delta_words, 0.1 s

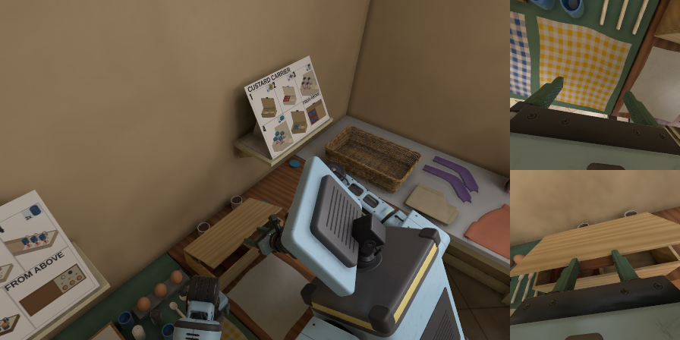R -4 973 761, -64 50 58, 67 -1 74, 60. L -130 992 436, 0 100 0, 67 0 75, 110. Base. Camera 1141, 0 65 76, 100 0 0

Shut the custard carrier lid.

R right 5 down 16 near 5 tipaway 0 close 3 L right 0 B500500500
